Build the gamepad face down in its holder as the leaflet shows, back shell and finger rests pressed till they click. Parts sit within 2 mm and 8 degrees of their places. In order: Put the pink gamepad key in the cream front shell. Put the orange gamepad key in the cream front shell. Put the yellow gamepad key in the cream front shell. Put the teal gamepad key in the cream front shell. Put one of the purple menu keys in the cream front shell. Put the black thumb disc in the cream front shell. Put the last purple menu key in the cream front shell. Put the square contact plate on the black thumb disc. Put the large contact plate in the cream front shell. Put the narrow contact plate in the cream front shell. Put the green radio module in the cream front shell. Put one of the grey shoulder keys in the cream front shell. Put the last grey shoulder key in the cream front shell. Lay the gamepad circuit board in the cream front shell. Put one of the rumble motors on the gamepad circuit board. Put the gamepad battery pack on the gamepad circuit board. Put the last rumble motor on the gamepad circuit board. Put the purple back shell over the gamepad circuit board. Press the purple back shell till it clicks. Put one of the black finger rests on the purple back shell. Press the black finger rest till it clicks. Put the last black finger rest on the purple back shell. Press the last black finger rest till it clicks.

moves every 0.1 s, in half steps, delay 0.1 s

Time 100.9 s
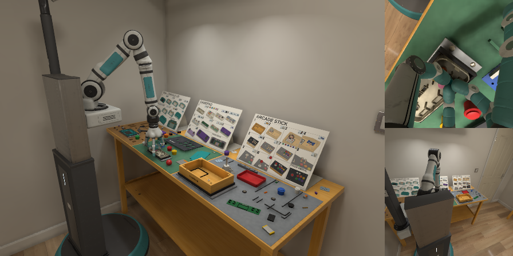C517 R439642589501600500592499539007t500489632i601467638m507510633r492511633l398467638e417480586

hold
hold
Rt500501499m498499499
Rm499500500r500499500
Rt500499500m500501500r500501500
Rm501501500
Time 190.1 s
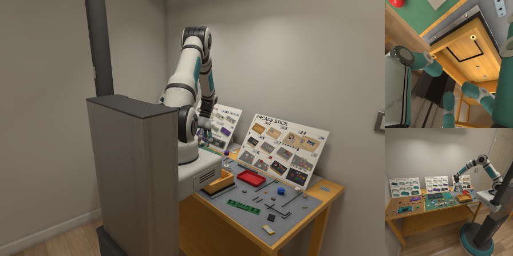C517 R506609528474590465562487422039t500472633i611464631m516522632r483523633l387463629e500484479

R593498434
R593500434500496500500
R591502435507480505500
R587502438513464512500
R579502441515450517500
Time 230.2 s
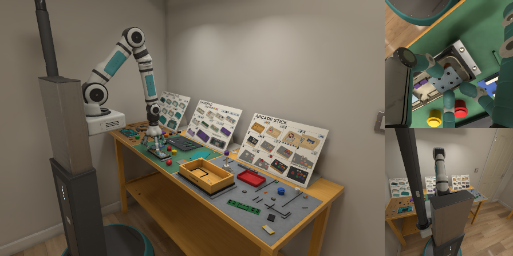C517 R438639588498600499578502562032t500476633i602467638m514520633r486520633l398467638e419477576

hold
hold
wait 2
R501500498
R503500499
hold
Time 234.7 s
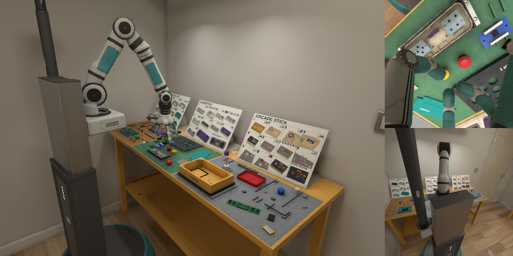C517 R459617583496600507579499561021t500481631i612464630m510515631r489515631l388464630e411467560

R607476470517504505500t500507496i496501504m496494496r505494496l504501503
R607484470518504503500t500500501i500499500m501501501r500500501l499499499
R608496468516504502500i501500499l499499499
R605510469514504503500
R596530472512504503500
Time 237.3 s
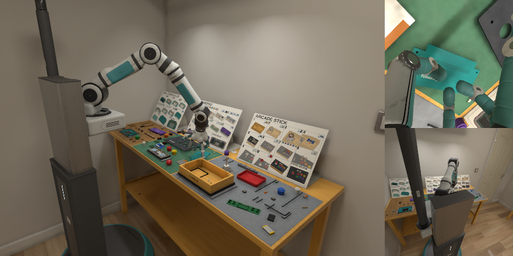C517 R505635571491595530583491555021t500481632i613463629m511515632r489515632l388463629e446497549

R497516501
R498508499
R500504500
R507500505
R513498510
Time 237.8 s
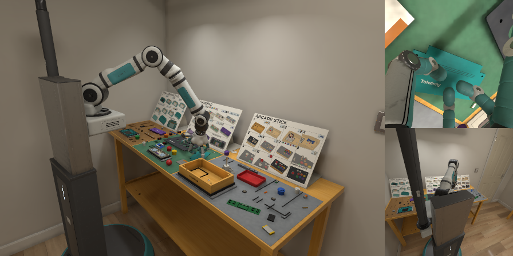C517 R506639571491595530583491555021t500481632i613463629m511515632r489515632l388463629e448500549

R514498512
R517498511
R517498511
R517498511
R517498511
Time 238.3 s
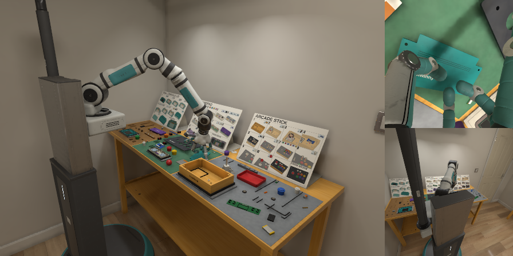C517 R511639574491595530583491555021t500481632i613463629m511515632r489515632l387463629e449502550

R515498510
R510498508
R501498503
R496492498
R493486495
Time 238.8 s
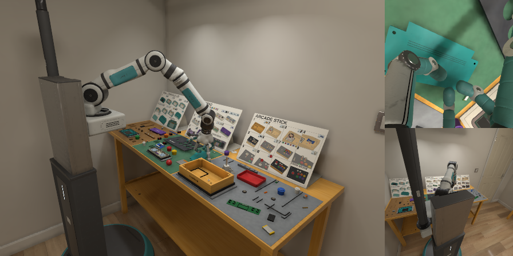C517 R514639576491595529583491555021t500481632i613463629m511515632r489515632l387463629e450505552

R493478495
R494472498
R496466500
R497464501
R498474499
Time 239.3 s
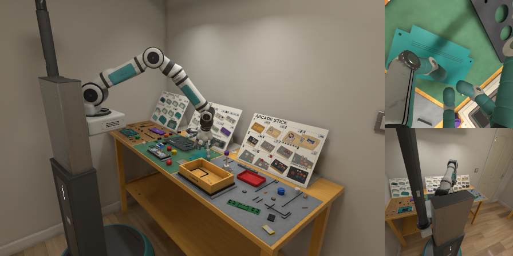C517 R513633576491595530583491555021t500481632i613463629m511515632r489515632l387463629e448500551

hold
hold
hold
R494494498496506500500
R493490497489514500500
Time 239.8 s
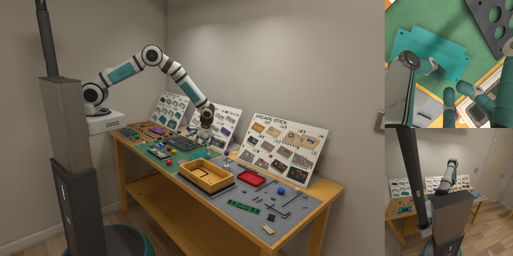C517 R513630576491595530583491555021t500481632i613463629m511515632r489515632l387463629e447498551

R491490496483524500500
R489494495478532502500
R487496495476536501500
R489498495477538499500
R489498495477534497500
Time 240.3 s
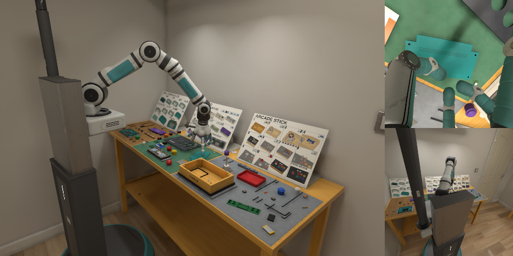C517 R511629574496599513595500531021t500481632i613463629m511515632r489515632l387463629e443494555

R489500495482528497500
R491504496486520497500
R495504496491514496500
R494504498496508498500
R496500498
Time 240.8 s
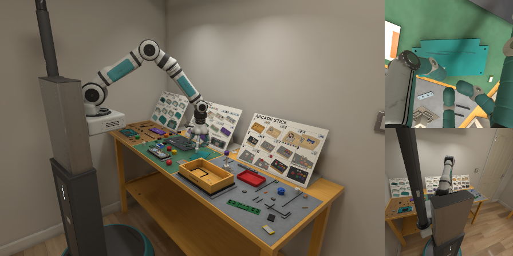C517 R509630573500600500599500511021t500481632i613463629m511515632r489515632l387463629e441492559

hold
hold
R507488494500494500500
R518478488501486498500
R532476480502474494500
R540480475501464492500
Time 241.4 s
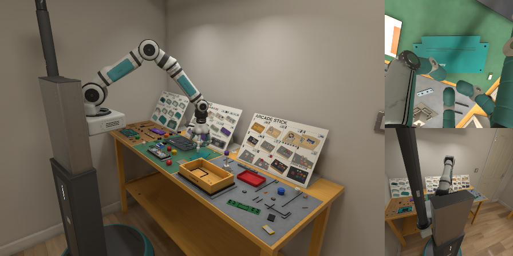C517 R511628571501600500599499515021t500481632i613463629m511515632r489515632l387463629e441492558

R544486472502454490500
R543490474502448490500
R543492474501446487500
R540494475499446487500
R538496476499446487500
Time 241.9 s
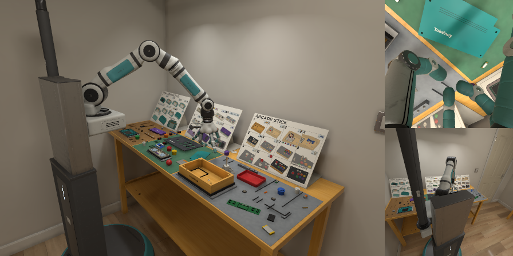C517 R524625565509600504583490556021t500481632i613463629m511515632r489515632l387463629e443493553

R537498478497446486500
R536500476495446485500
R538500476495446485500
R538500476495446485500
R539500477493448484500
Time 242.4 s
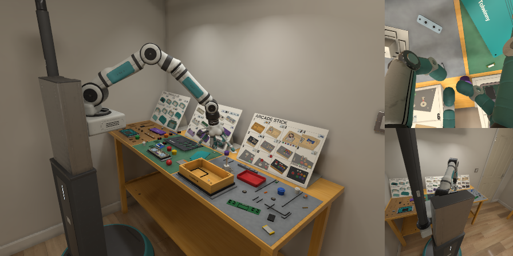C517 R535625559518598508543485589021t500481632i613463629m511515632r489515632l387463629e446497549

R540504475493450484500
R540506475493454486500
R538510476492462488500
R536512480494468489500
R526514485497478492500
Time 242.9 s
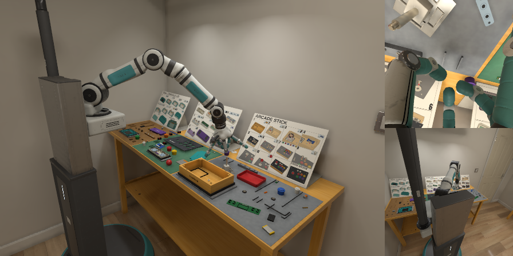C517 R547627552525596512498488599021t500481632i613463629m511515632r489515632l387463629e450504545

R515516489498488495500
R506508496
R498502499
hold
hold
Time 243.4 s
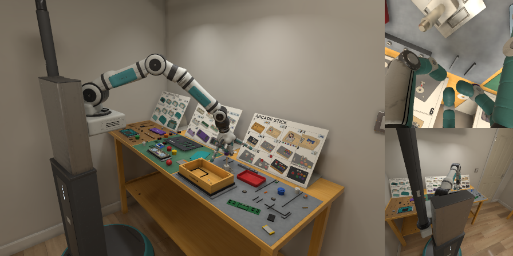C517 R551630550528595513487490599021t500481632i613463629m511515632r489515632l387463629e452509543

R497508501
R497522501
R498528499
R498526499
R496520498
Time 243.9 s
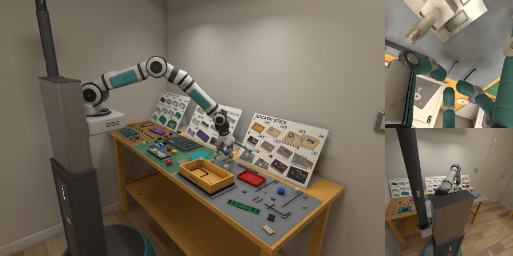C517 R551635550528595513487490599021t500481632i613463629m511515632r489515632l387463629e454511543

R496516500
R496508500
R497502501
R499500508
R500498517
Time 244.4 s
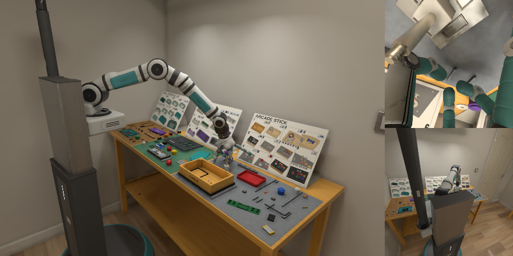C517 R551639550528595513487490599021t500481632i613463629m511515632r489515632l387463629e455514543

R500496522
R501496520
R499498519
R499498519
hold
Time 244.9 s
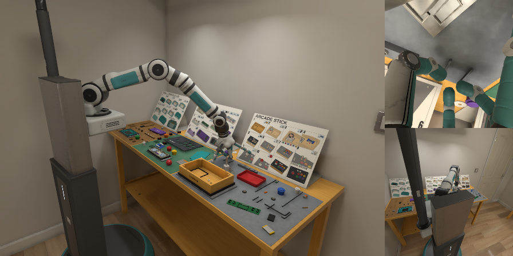C517 R552639555528595513487490599021t500481632i613463629m511515632r489515632l387463629e455514546

hold
R497492497
R498486495
R497478497
R497470497
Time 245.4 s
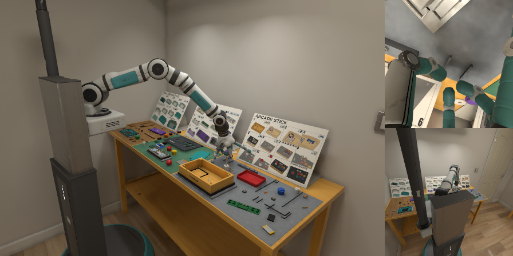C517 R552638556528595513487490599021t500481632i613463629m511515632r489515632l387463629e455514546

R496464498
R496464498
R497474501
hold
hold
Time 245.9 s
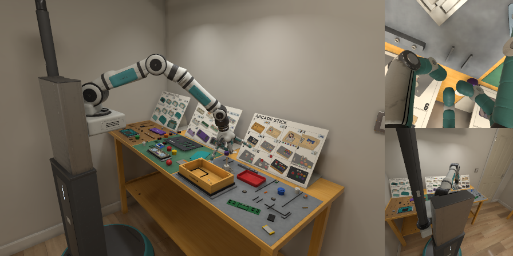C517 R551630555528595513487490599021t500481632i613463629m511515632r489515632l387463629e453509546

R498498499
R496494498
R496480498
R498462499
R497448501
R496444500
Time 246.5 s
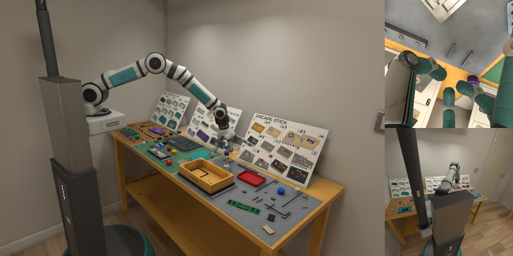C517 R552627555528595513487490599021t500481632i613463629m511515632r489515632l387463629e451506546

R497448501
R498460499
R498476499
hold
hold
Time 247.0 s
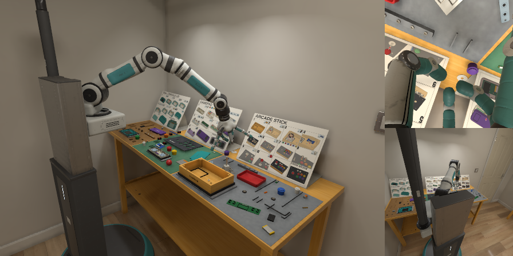C517 R552615555528595513487490599021t500481632i613463629m511515632r489515632l387463629e448500546

hold
B500498500
B499492500
B497484500
B496476500
B495468500
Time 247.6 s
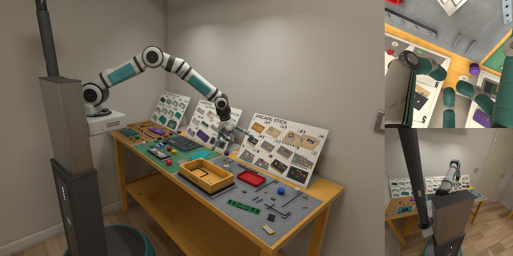C517 R553615553528595513487491599021t500481632i613463629m511515632r489515632l387463629e450500543

B494461500
B493455500
B493451500
B492447500
B492444500
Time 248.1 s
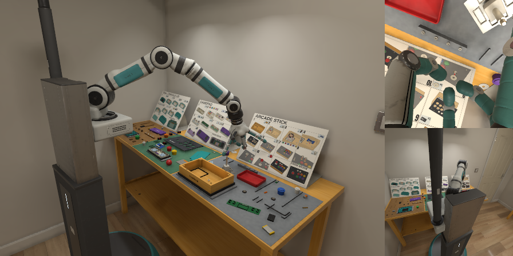C517 R567615535528595513487490599021t500481632i613463629m511515632r489515632l387463629e464500525

B491442500
B491442500
B491442500
B492444500
B492448500
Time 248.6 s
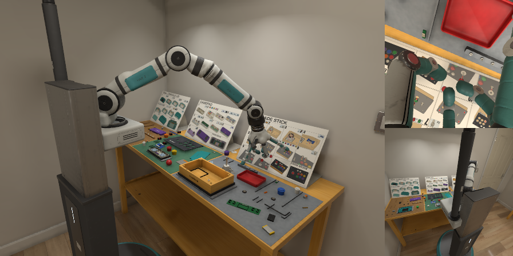C517 R587615510528595513487490599021t500481632i613463629m511515632r489515632l387463629e483500500

B492452500
R495496502 B493457500
B495463500
B496470500
B497478500
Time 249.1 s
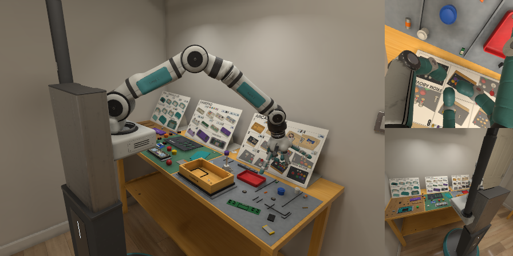C517 R602615489528595513487490599021t500481632i613463629m511515632r489515632l387463629e498500480

B498486500
hold
hold
hold
hold
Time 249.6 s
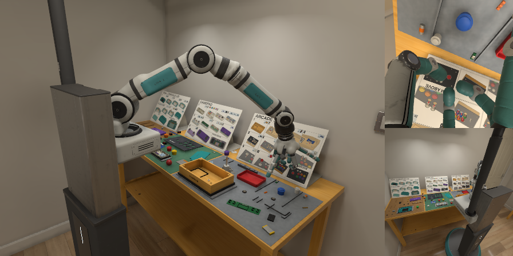C517 R606615484528595513487490599021t500481632i613463629m511515632r489515632l387463629e503500475

hold
hold
hold
hold
R482494512498496499500
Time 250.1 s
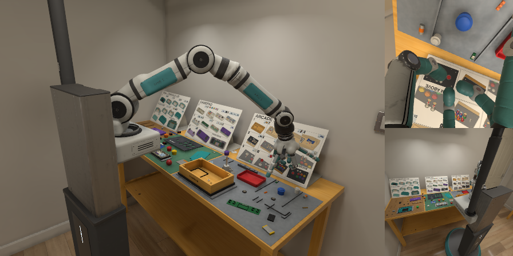C517 R606615484528595513487490599021t500481632i613463629m511515632r489515632l387463629e503500475

R466492525497492501500
R449490542495484502500
R433492553491478501500
R420496565488470502500
R413498570488462504500
